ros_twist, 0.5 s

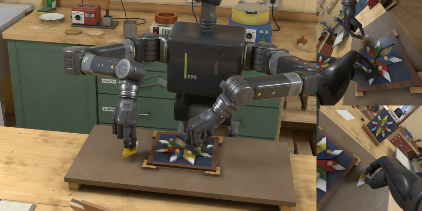R 581 -158 955, 0 0 -100, 99 13 0, 6, tips 16 35 124, 24 54 125, 6 57 125, -10 40 62, -22 40 56. L 537 48 945, 0 0 -100, -31 95 0, 7, tips 15 -34 124, 24 -55 126, 6 -57 126, -10 -40 62, -21 -40 56. Base. Camera 1901 190 1730, -89 -18 -43, -21 98 2

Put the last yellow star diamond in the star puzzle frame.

right_twist: {linear: {x: -0.076, y: 0.096, z: 0.051}, angular: {x: 0.00, y: -0.01, z: 0.52}}
right_gripper: {position: 0.000}
right_thumb: {thumb_x: 0.000, thumb_y: 0.000, thumb_z: 0.000}
right_index: {index_x: 0.000, index_y: 0.000, index_z: 0.000}
right_middle: {middle_x: 0.000, middle_y: 0.000, middle_z: 0.000}
right_ring: {ring_x: 0.000, ring_y: 0.000, ring_z: 0.000}
right_little: {little_x: 0.000, little_y: 0.000, little_z: 0.000}
left_twist: {linear: {x: -0.004, y: 0.003, z: 0.060}, angular: {x: 0.00, y: 0.00, z: 0.00}}
left_gripper: {position: 0.023}
left_thumb: {thumb_x: 0.000, thumb_y: 0.015, thumb_z: 0.000}
left_index: {index_x: 0.000, index_y: -0.025, index_z: -0.002}
left_middle: {middle_x: 0.000, middle_y: -0.018, middle_z: 0.000}
left_ring: {ring_x: 0.000, ring_y: 0.000, ring_z: 0.004}
left_little: {little_x: -0.001, little_y: 0.000, little_z: 0.002}
cmd_vel: {linear: {x: 0.000, y: 0.000}, angular: {z: 0.000}}
